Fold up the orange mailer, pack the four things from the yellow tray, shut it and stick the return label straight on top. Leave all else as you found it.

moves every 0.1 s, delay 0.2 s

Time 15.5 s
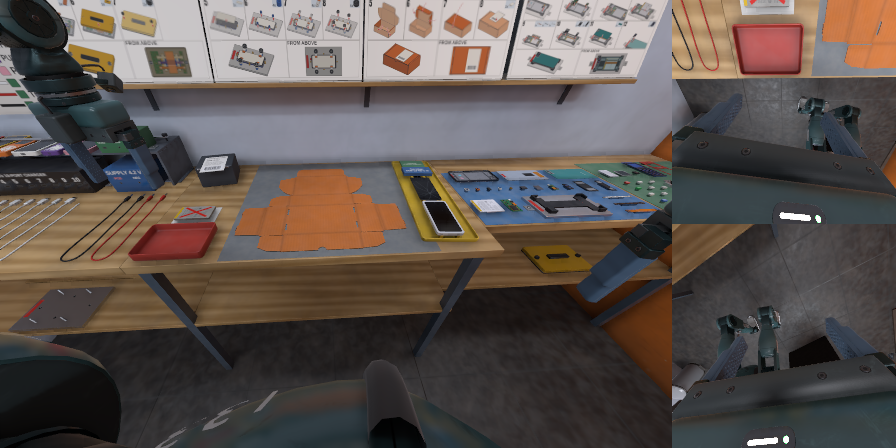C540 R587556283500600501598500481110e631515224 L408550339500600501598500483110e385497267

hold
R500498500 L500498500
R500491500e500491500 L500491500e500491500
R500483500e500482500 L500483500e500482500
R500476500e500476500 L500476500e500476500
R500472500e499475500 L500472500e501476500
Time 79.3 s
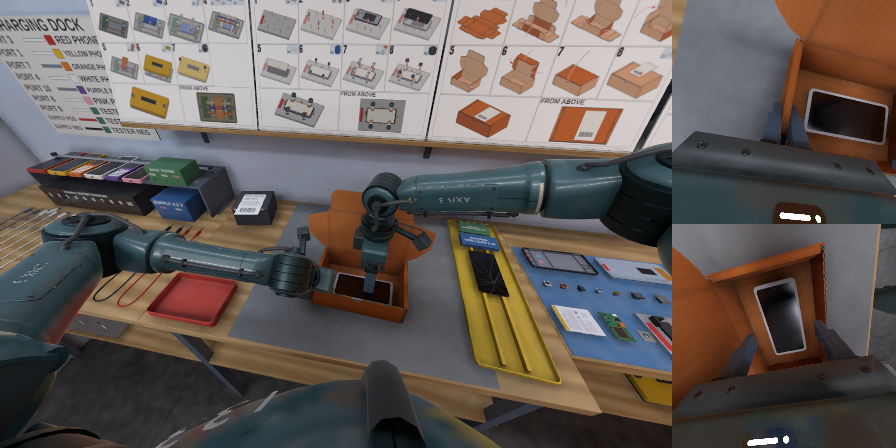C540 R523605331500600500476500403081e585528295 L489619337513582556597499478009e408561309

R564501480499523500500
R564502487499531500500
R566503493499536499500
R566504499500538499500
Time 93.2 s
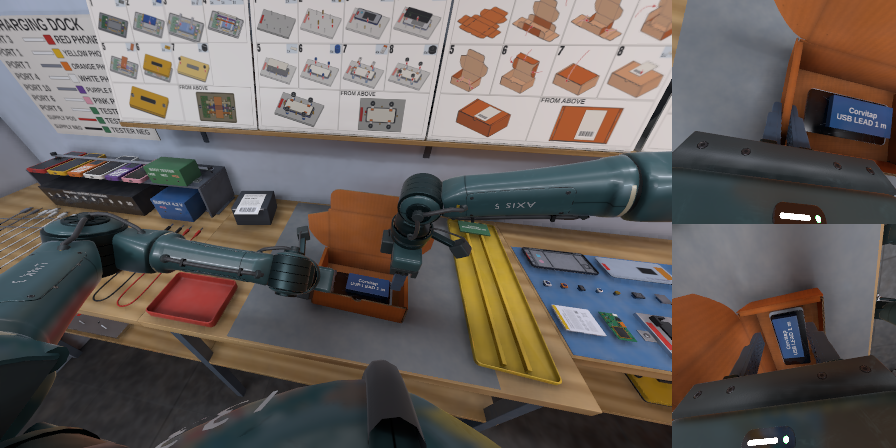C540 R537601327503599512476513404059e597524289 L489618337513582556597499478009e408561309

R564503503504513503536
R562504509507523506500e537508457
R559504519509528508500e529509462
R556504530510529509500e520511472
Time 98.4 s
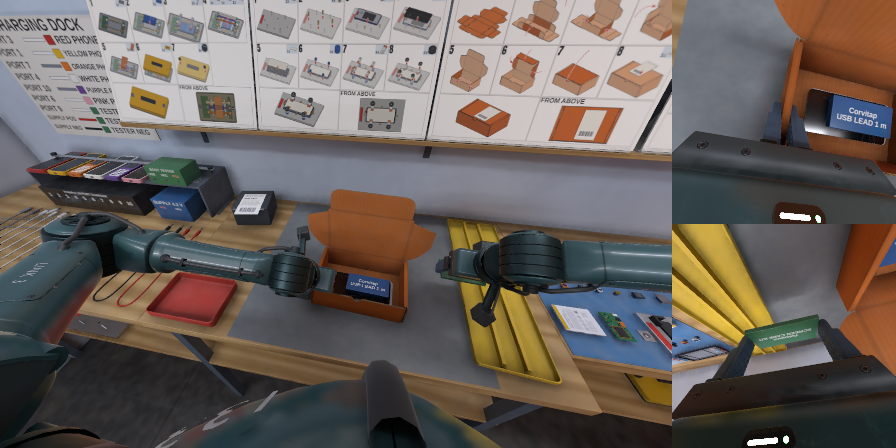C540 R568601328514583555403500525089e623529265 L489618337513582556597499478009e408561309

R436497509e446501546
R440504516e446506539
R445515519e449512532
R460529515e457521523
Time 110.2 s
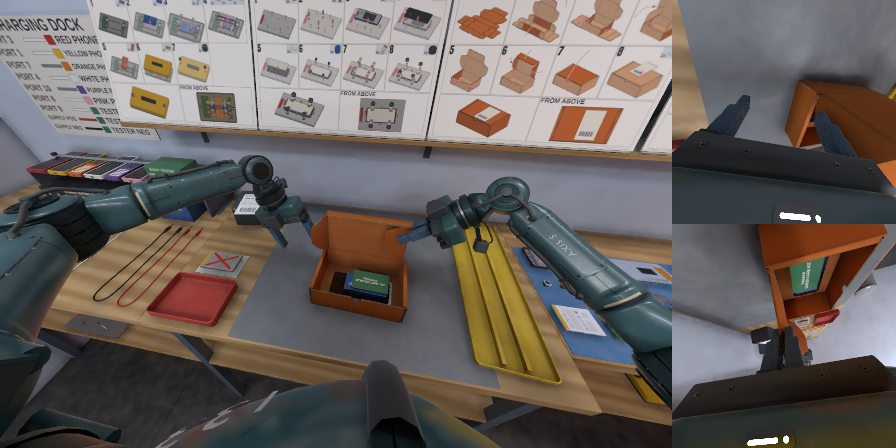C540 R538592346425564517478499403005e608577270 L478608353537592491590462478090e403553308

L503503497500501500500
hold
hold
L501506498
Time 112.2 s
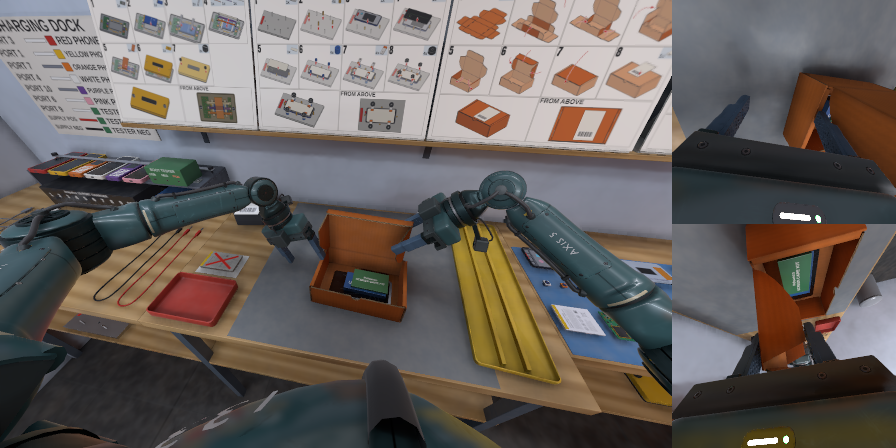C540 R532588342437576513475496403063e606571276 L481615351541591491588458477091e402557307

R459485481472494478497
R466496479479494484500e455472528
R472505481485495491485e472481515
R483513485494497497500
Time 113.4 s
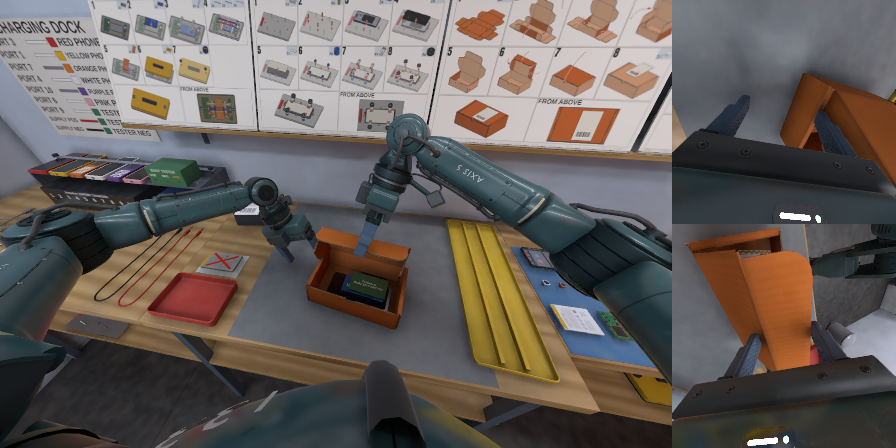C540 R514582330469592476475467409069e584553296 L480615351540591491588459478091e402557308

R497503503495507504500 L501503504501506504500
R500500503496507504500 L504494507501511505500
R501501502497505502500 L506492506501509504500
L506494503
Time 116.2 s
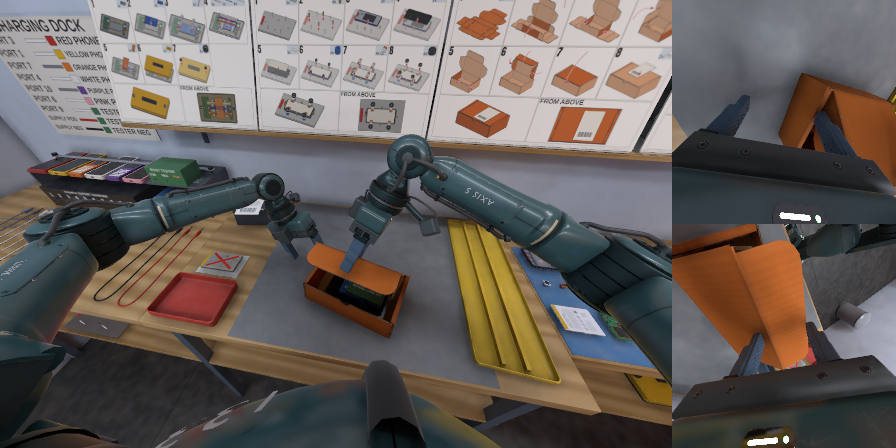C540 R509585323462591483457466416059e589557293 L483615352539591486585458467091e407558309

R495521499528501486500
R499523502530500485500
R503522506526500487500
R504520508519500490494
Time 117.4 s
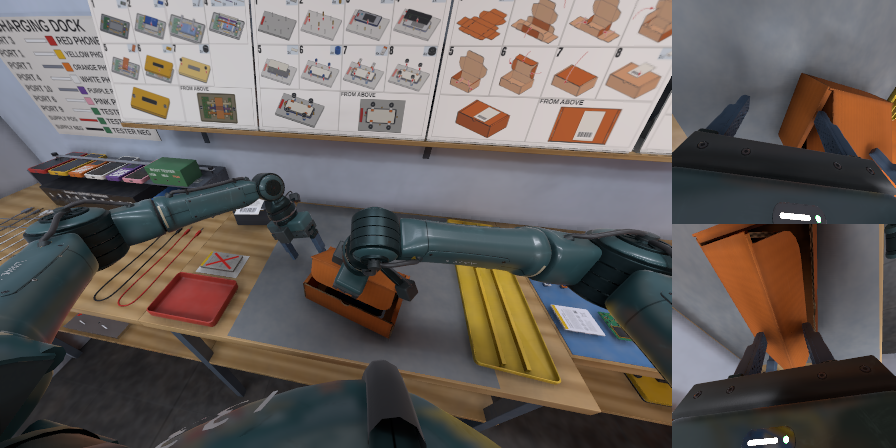C540 R509600325491591540456532416051e588555294 L483615352539591486585458467091e407558310

R500519500491500505500
R500520500488500506500
R499516499486500507510 L499511502501501505500
R498511496485500507505 L498500506501507504500
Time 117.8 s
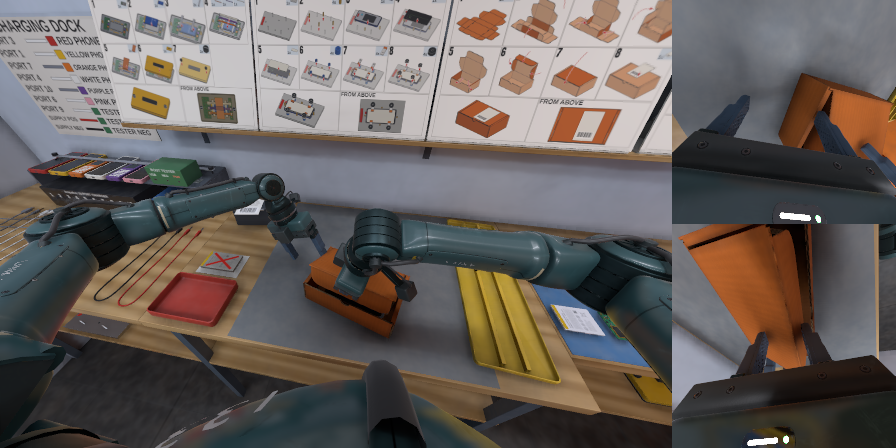C540 R508603325488593534455525414047e588557294 L483615352539591486585459467091e407558310

R497509494487500506519 L495486511501512504500
R497511493490500505500 L483473516501509503500e503482506
R497512494495500503523 L473467516
R499514497 L477480510
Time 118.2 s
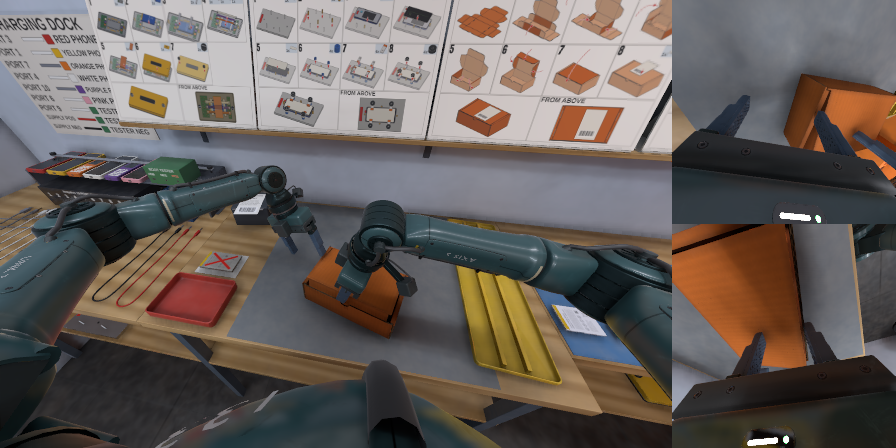C540 R507607322479597516454505412063e590561291 L480609355534592482581461457090e409554311

R500513500 L492494504
R501509500 L500500501
hold
hold
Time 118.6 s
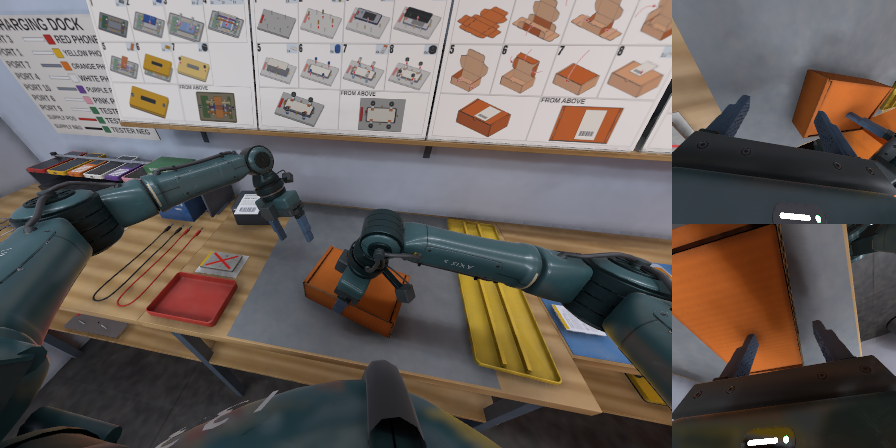C540 R506611321479596515453504412077e590563291 L474604358534592482582462457090e407551311

hold
R501483500 L490500505505515498460
R504461500497500500460 L479499510511531495460
R515452499497500500460 L472498513513538493460
R529462496497500499460 L473497513513538492465
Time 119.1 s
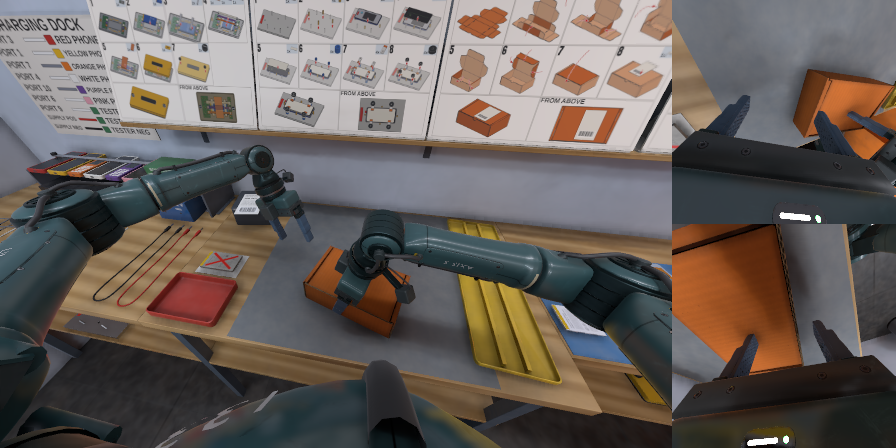C540 R507606321479597515453504412077e590560291 L471604359533593482574463444083e406551310

R544479494 L474498513513537493500
R552491494498500498500 L474498512513537493500e496496498
R556497493 L473498512514538493500
R551498493498500498460 L474497513516537493500
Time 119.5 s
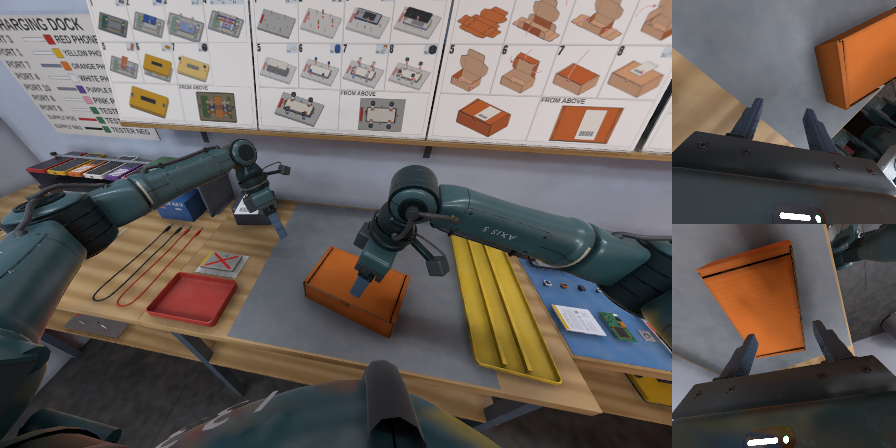C540 R518593320480597512453501412077e598554288 L462603364534592482535470411052e405552309

R533500496498500499460 L475499516528532491500
R512500499499500499460 L477498520542525487500
R500500500500500499460 L476497522548517488500
R499500500500500500466 L477494522547508490500e455503450
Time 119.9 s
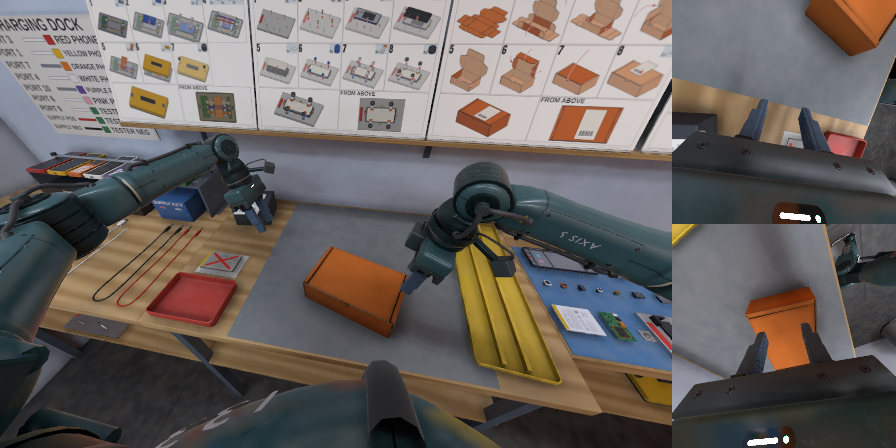C540 R538592317481598510453500412038e613553277 L449602371538592497480505402044e395552302

L478492521543497489500e463499453
L477490520538489487500
L476490519535486485500
L477490517533486485500
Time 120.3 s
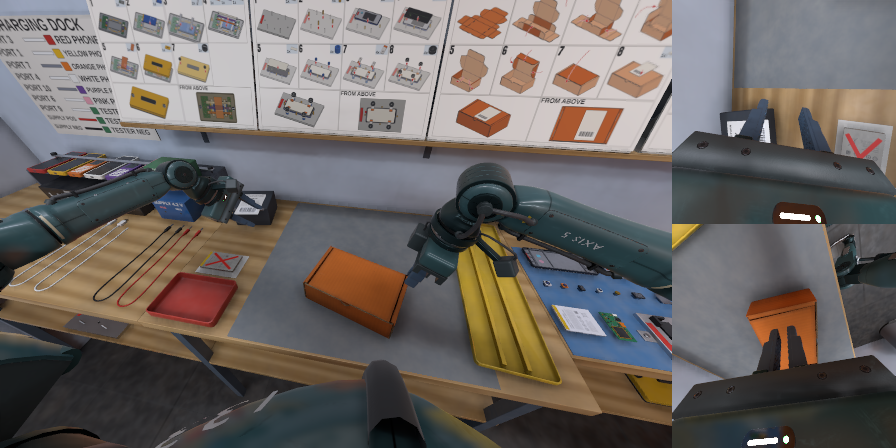C540 R538592317481598510453500412007e613553277 L440600379550575543476560424044e382554287

L483493511522490490500
L492497505
R500500500
L500501500
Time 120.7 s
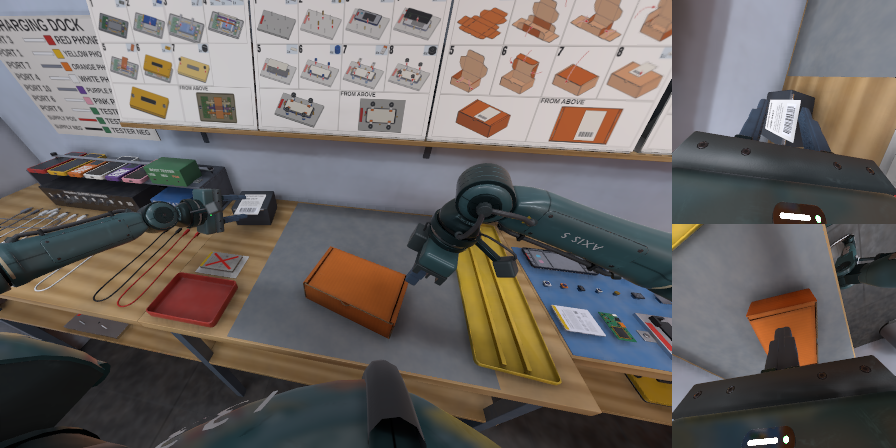C540 R538592317481598510453500412000e613553277 L431596385549539578500589455044e376555276

hold
hold
hold
hold
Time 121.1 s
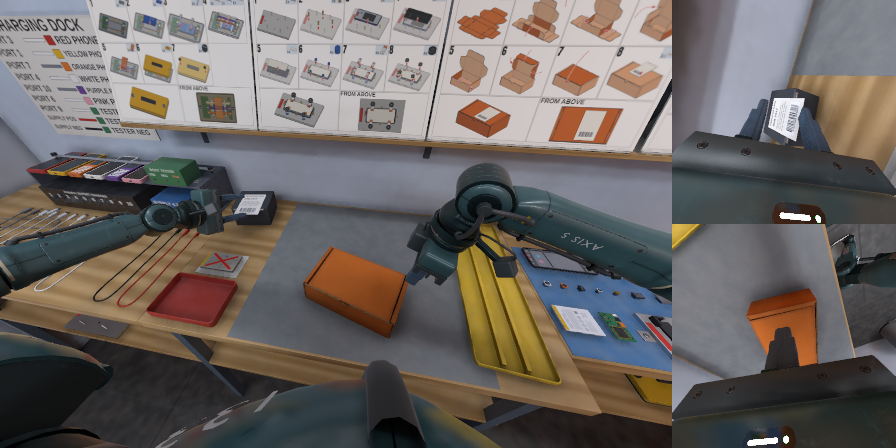C540 R538592317481598510453500412000e613553277 L431596386549538579501590456044e376556276

hold
hold
L500499500
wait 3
L498510502
L495520505
L493526508500501500500
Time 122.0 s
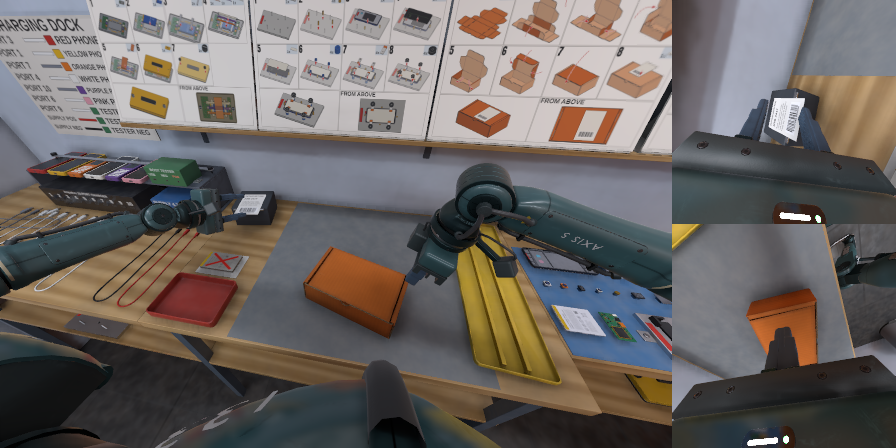C540 R538592317481598510453500412000e613553277 L431596386549538579501590456044e376556276

L493523511
L496515516
L499506521
L500501516
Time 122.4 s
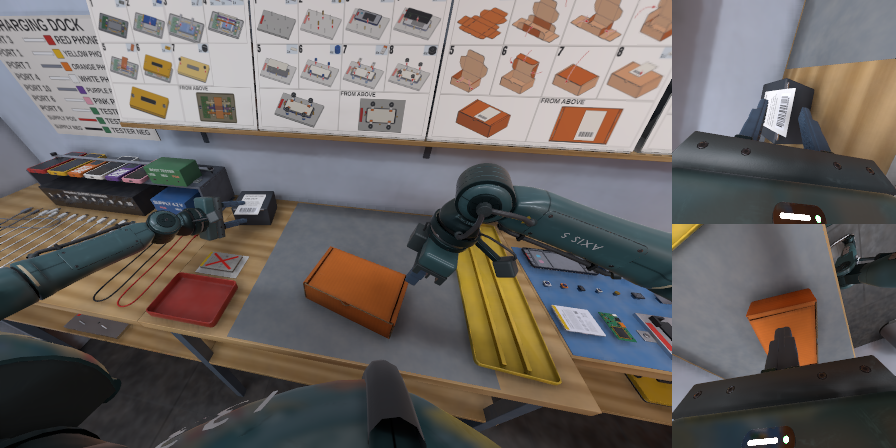C540 R538592317481598510453500412000e613553277 L428605389549538578501590456044e380565276

L500500506500500500460
L499500500500500500460
L500500499500500500460
L500500500500500500467e498496501
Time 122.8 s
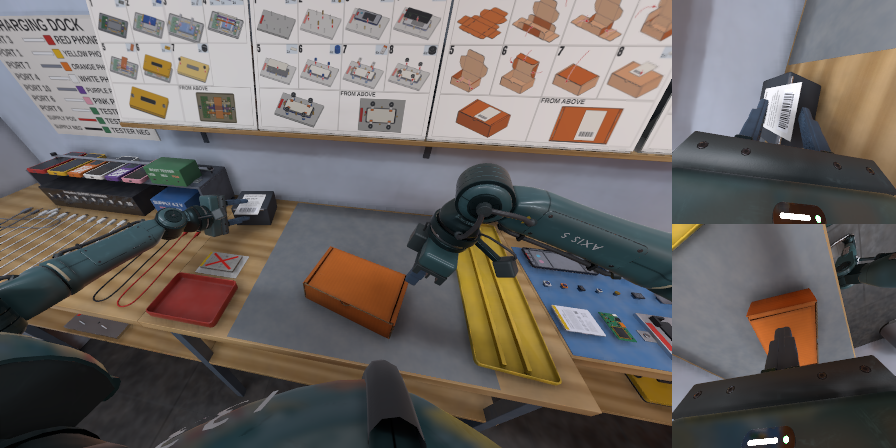C540 R538592317481598510453500412000e613553277 L428606395550538578501590456043e384570280

hold
hold
hold
hold
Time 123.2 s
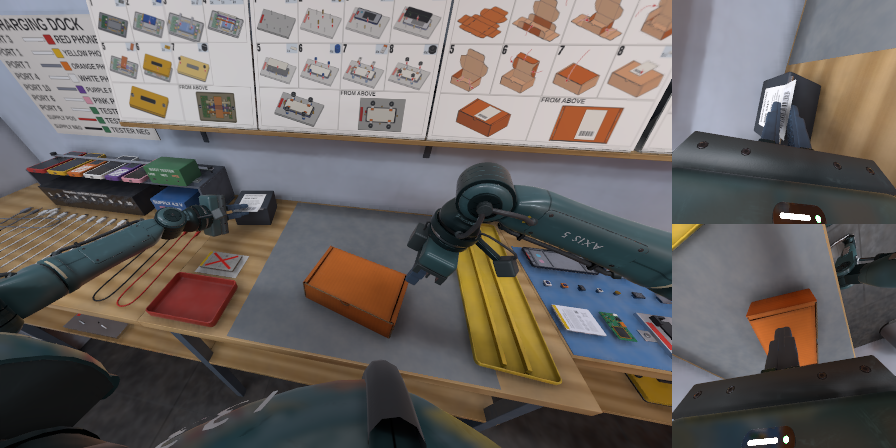C540 R538592317481598510453500412000e613553277 L428606395550538578501590456006e383568281

L500501499
L500493499
L500481499
L500460499
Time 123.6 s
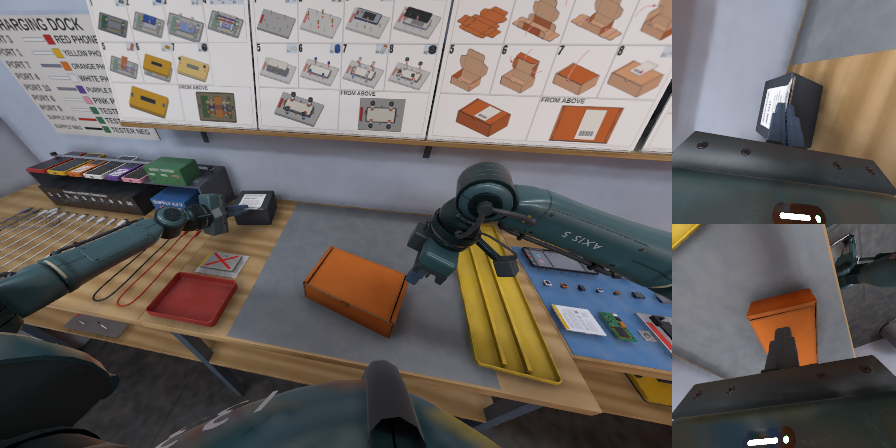C540 R538592317481598510453500412000e613553277 L428605395549537578501590457000e383567281

L502448497500501500500
L516455486500504500500
L533473473501507500500
L545489464502509500500e492484491
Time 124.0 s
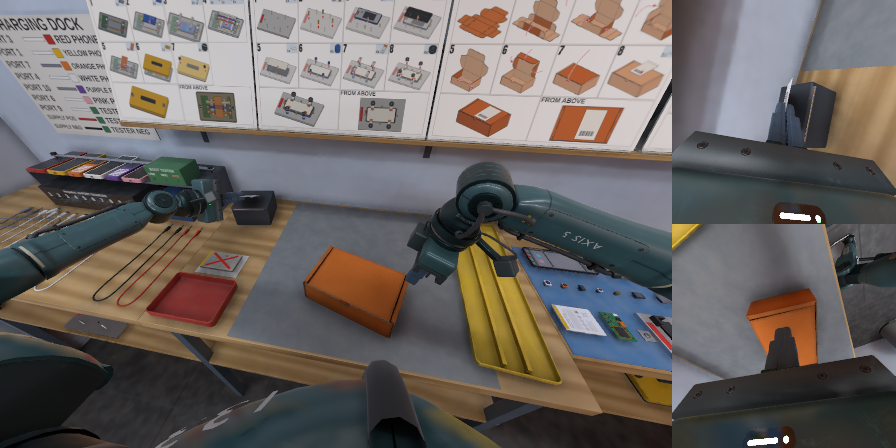C540 R538592317481598510453500412000e613553277 L428588394550537578501590457000e378557280

L550499460502509499500e494487493
L551503460502508499500e497494496
L552504458502509499500e499505496
L551503459502509499500
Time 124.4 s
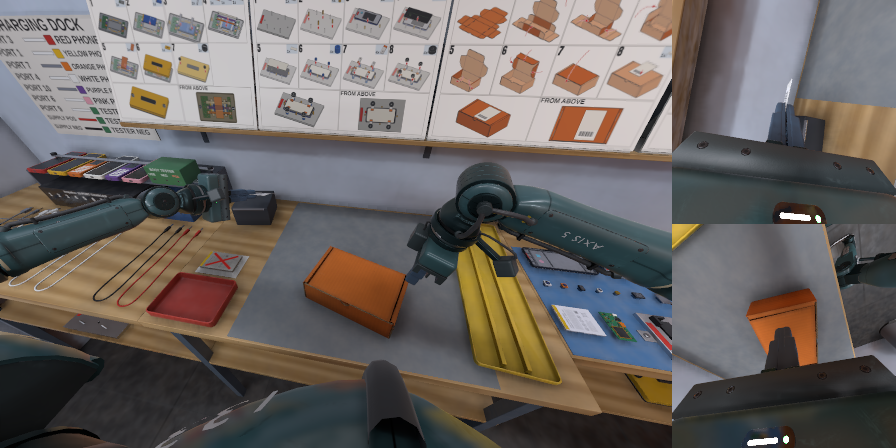C540 R538592317481598510453500412000e613553277 L447585379559535572496591459000e376552276

L552504458501509499500
L552503459501508499500
L550503460502508499500
L550503460502509500500
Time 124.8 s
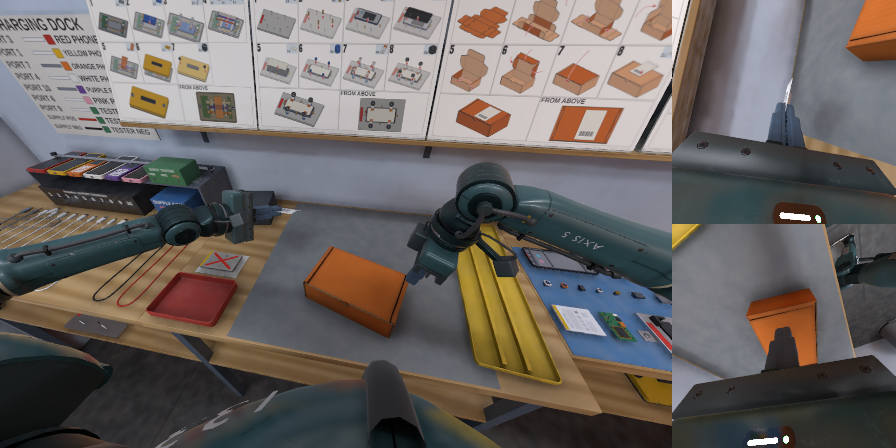C540 R538592317481598510453500412000e613553277 L466586364567533566492592462000e376557276

L550503460502509500500
L550503459502509499500
L550503459502508499500
L550503459502508500500
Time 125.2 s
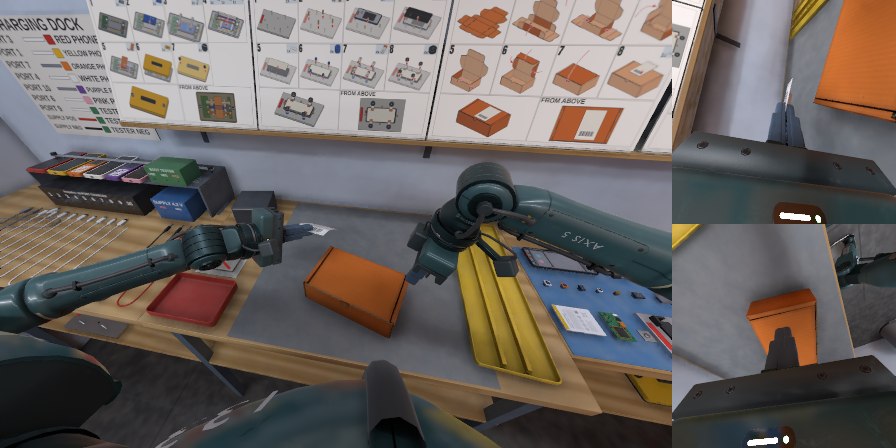C540 R538592317481598510453500412000e613553277 L490588345576531557487593466000e384573278

L547503462502508500500
L530502475501506499500
L511501491
hold
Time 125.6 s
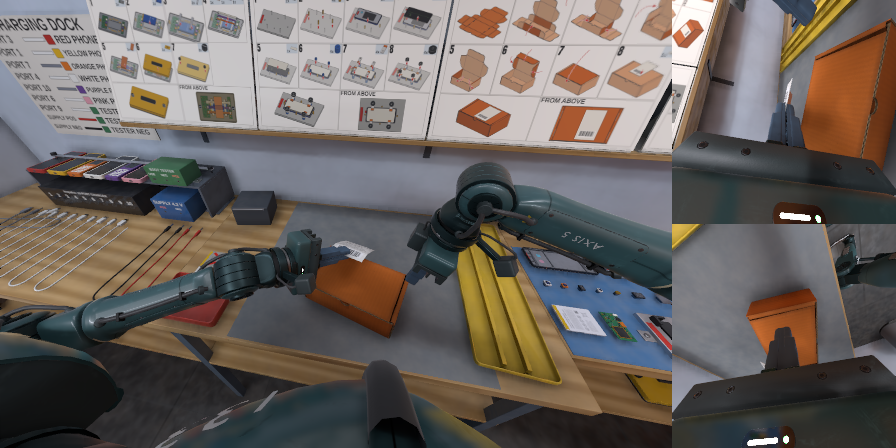C540 R538592317481598510453500412000e613553277 L510589329582529549484594470000e395586281

hold
R488504508497500494500 L499512497
R476508516494500489500 L498523493
R469509520493500487500 L495526492
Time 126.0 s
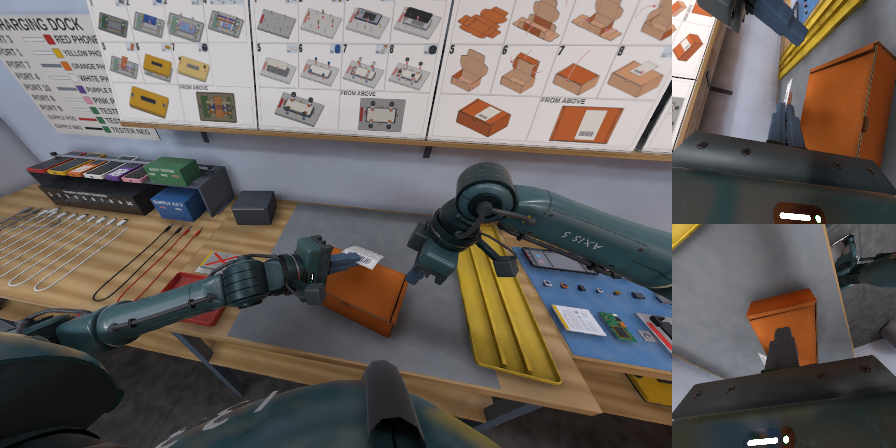C540 R538592317481598510453500412000e613553277 L511589328583529548484594470000e395586281

R471509519494500488500 L495522492
R474514518497500493500 L496520492
R475519518 L496520493
R476522518 L497519494
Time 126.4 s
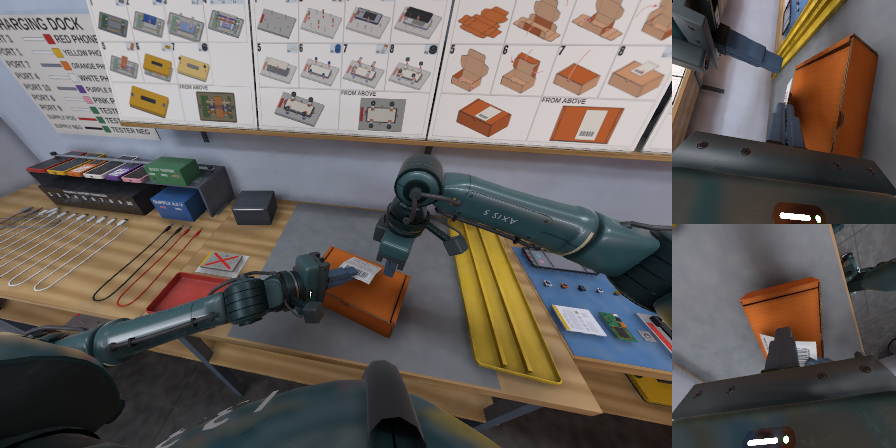C540 R527595324498600500453499412000e595551291 L510599325583529548484594470000e394589275

R477523517 L498518496
R485524510 L499511498
R494525503
R500521499
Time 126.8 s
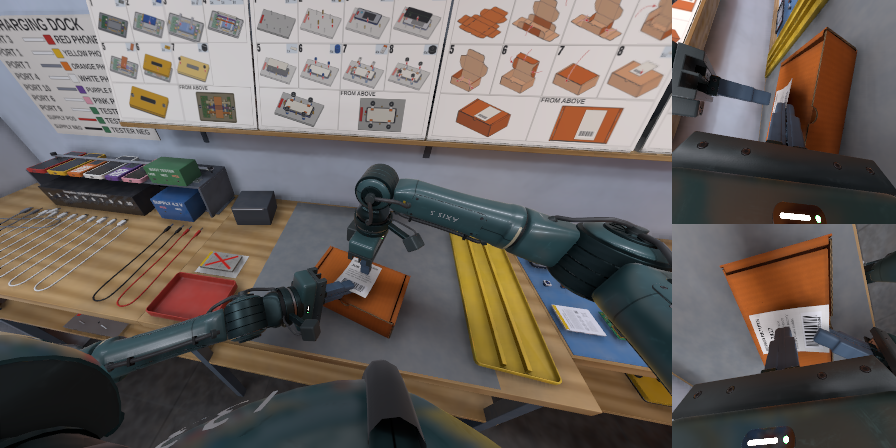C540 R517604332500600499453499412000e583554296 L509607322583529548484594470000e393591269

R500515498500500500500
R500513499 L501497500
hold
hold
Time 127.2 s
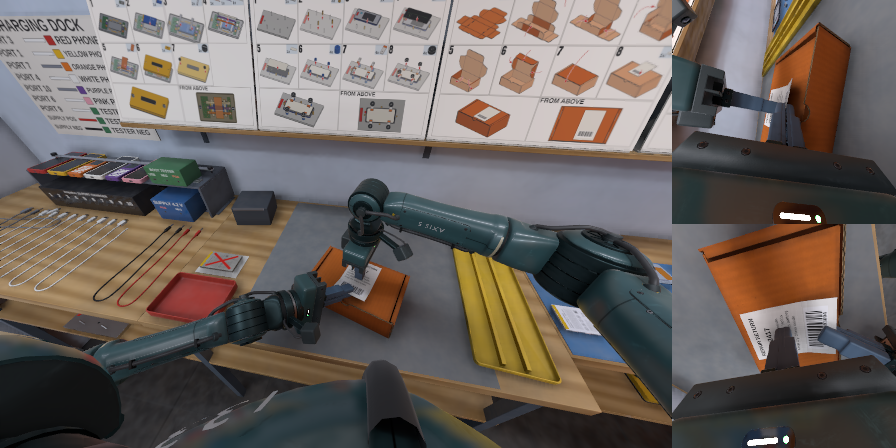C540 R515610333500600500453500412000e581557296 L508609323582530548483594469000e393592270

L501494500501500499514
L499491498
L494491489
R501511499 L486494481500499499500
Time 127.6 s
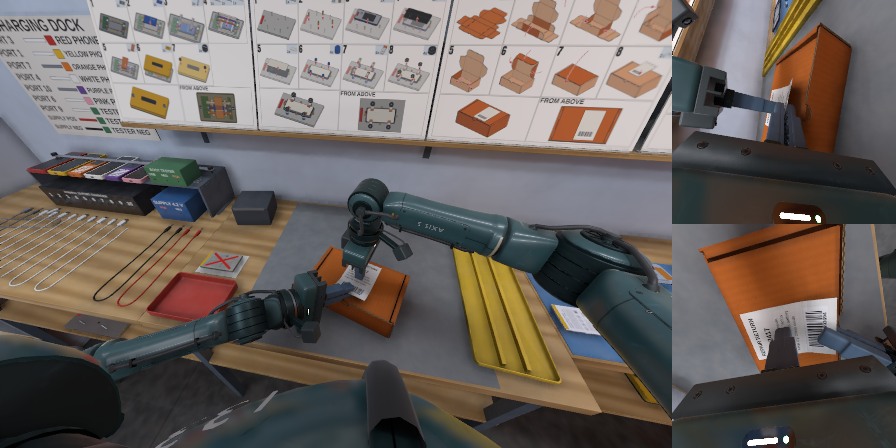C540 R515610333500600500453500412000e581557296 L508607323582530548484594470012e393591270

R502505500 L470494497500497500500
R502497500 L459493521500495500500
R501493499 L452489533499494500500
R499491498501500500540 L453484532500494500540
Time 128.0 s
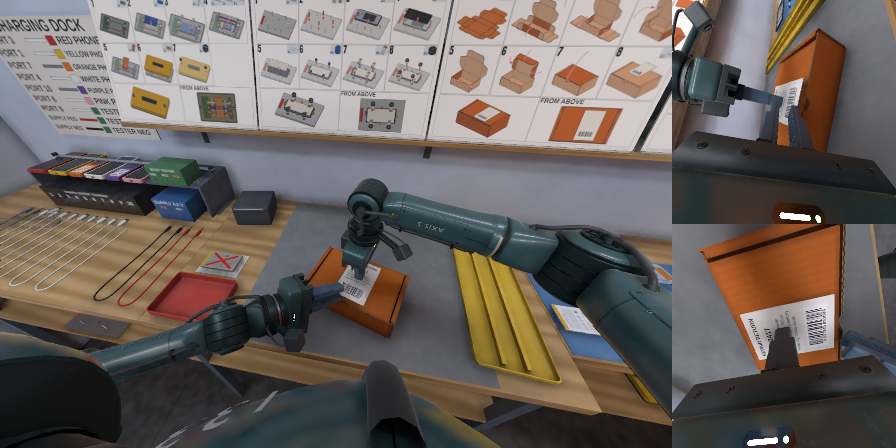C540 R515610333500600500453500412000e581557296 L500604320581529550485594470014e388588264

R499495497502500499540 L453480532500494500540
R499500498503500499540 L457480531500494500540
R499503498503500498540 L474487519500496500540
R499503498503500498540 L490495507500498500540
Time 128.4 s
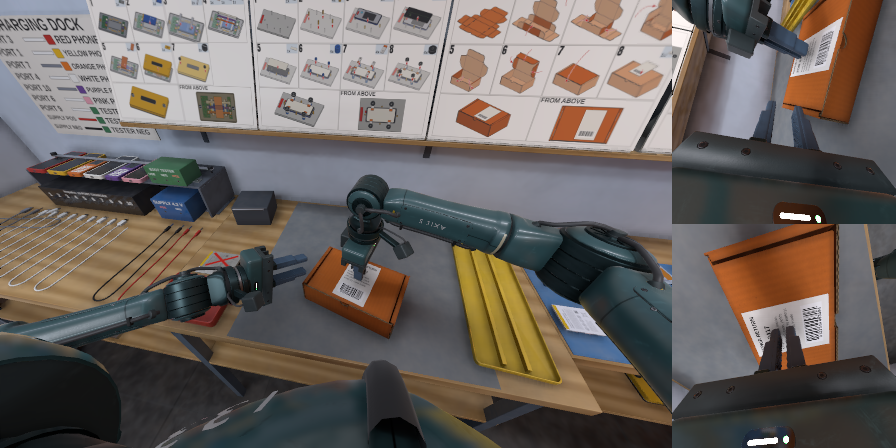C540 R515608331501600502453502412017e581556296 L478596335576529558488594468033e374565263

R499503498503500498540 L499500501500499500538
R499504498503500499500
R499509499502500499500
R500513499
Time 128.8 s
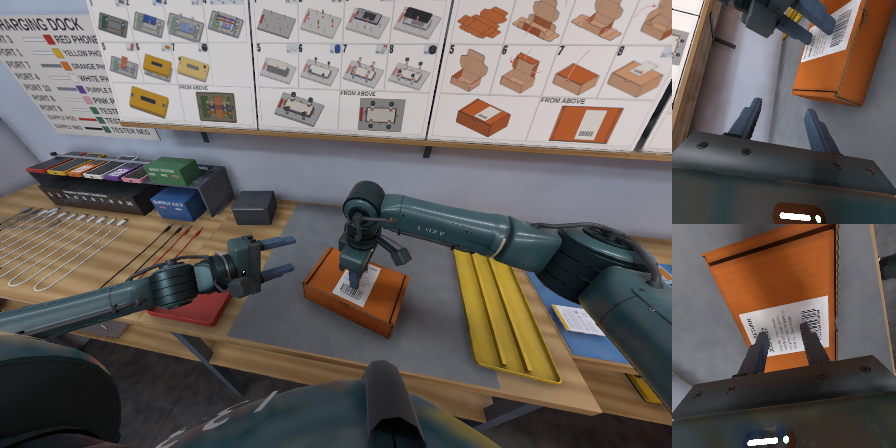C540 R514609331504600506453507412053e581556296 L476595337575529559489594468069e374563263

R500511499
R500511498499500500500
R500511498496500501500
R499511498494500503500
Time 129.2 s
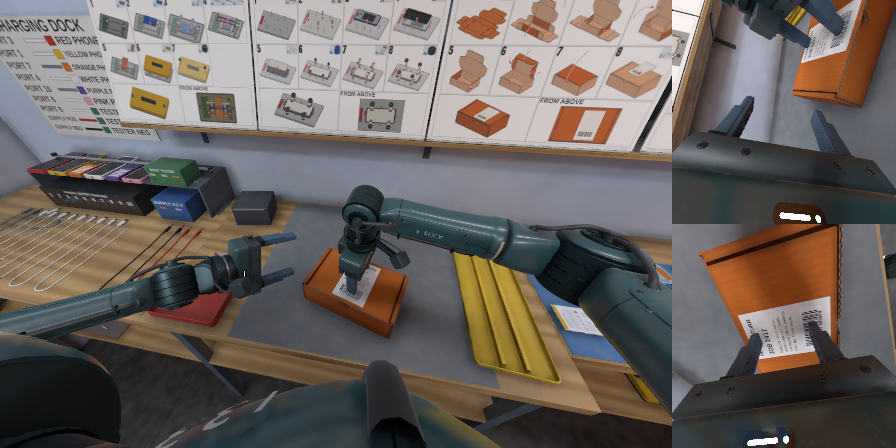C540 R515610331503600507453507412065e581557296 L476595337575529559489594468080e374564263

R499510498495500502500
hold
hold
hold
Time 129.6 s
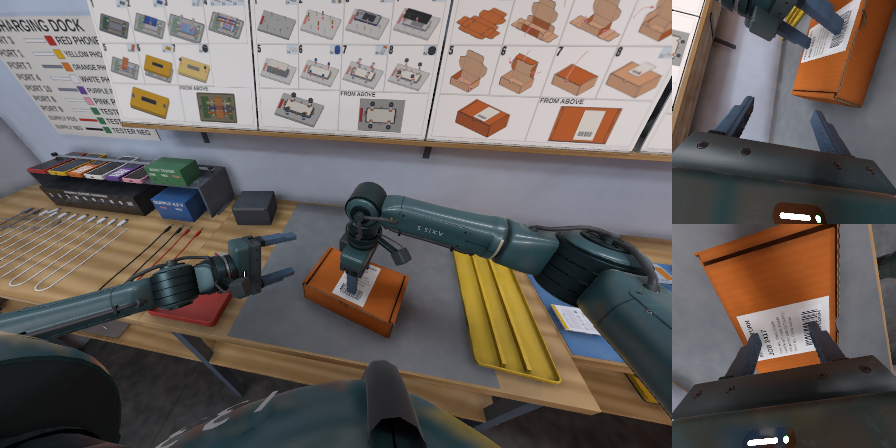C540 R515611331501600502453502412067e581557296 L476595337575529559489594468080e374564263

hold
L499501502
L499502503
hold
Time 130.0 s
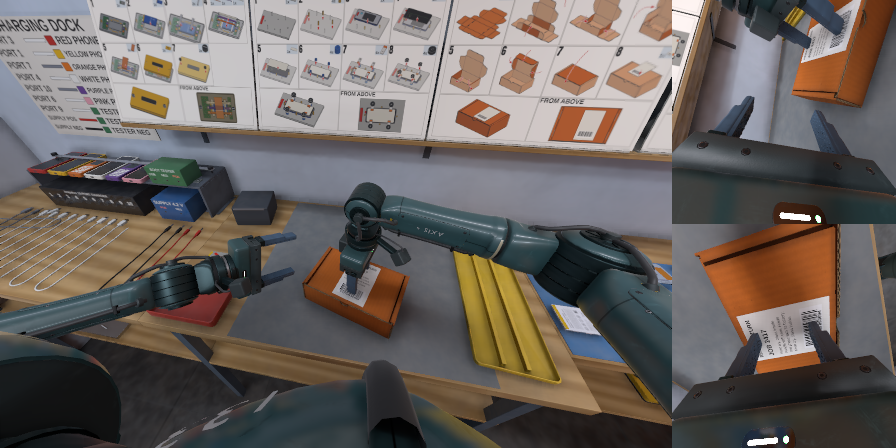C540 R515611331502600503453503412066e581557296 L476595337575529559489594468080e374563263

hold
hold
R503483497
R510460494
R528455487
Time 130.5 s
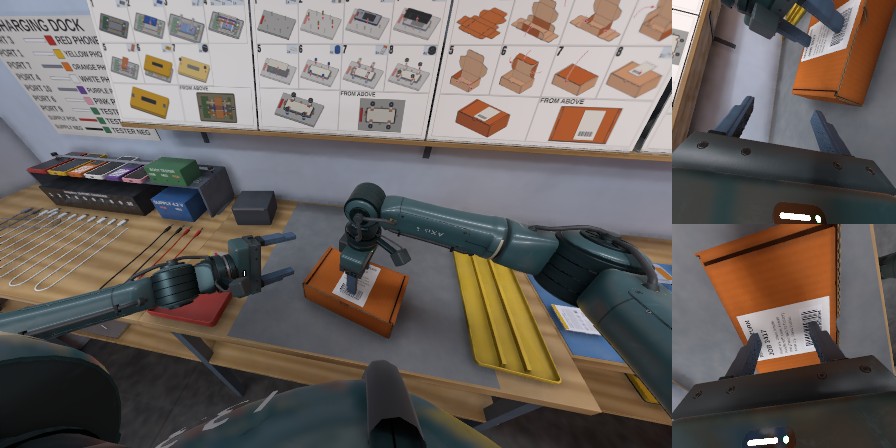C540 R515611331502600503453504412066e581557296 L475595337575529559489594468080e374564263

R545467476499500501514
R556479471
R558484470
R558486469
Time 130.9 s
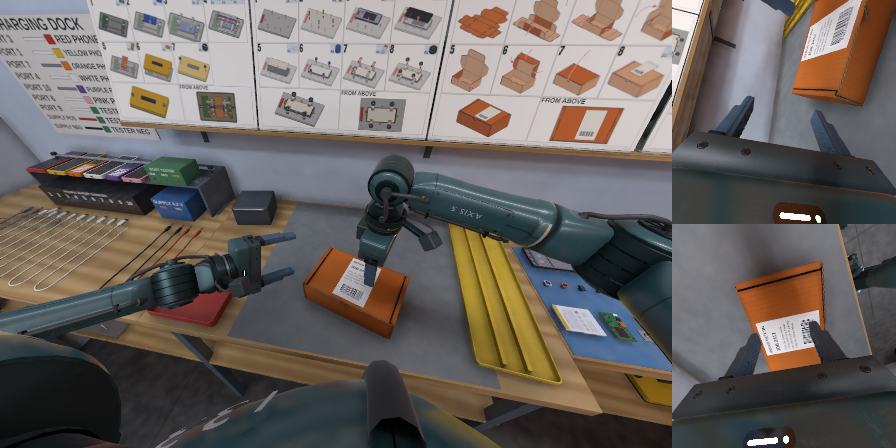C540 R528595324500600501453501412077e598550289 L475595337575529559489594468080e374563263

R554487471
R536492481
R514497492
hold
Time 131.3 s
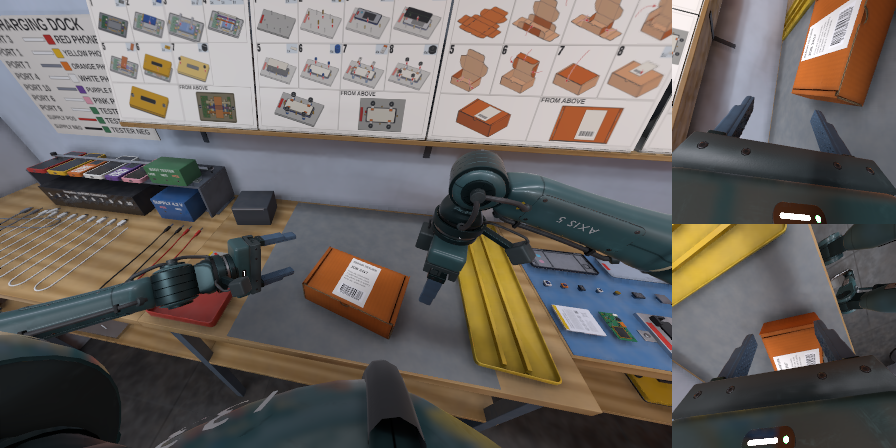C540 R551589312500600501453501412080e616548275 L475595337575529559489594468080e374563263

hold
hold
hold
L500500500
